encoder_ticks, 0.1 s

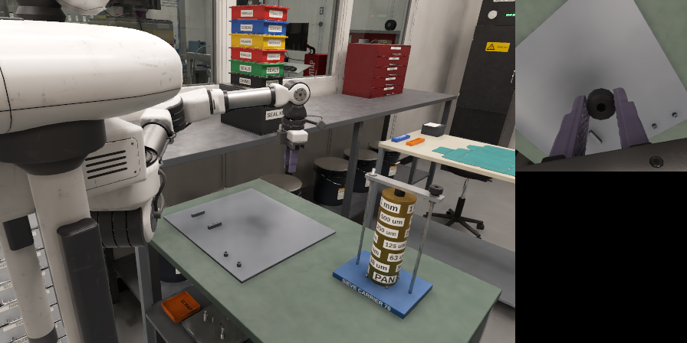R joints -49 106 86 81 75 96 -4, 810 72 1069, 0 1 -100, -49 -87 -1, 26. Torso joints 665. Base. Camera 8 -515 1440, 69 62 -37, 68 -73 4
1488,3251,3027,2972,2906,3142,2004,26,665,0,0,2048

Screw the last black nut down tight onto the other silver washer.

1537,3289,3018,2966,2871,3160,1841,16,665,0,0,2048
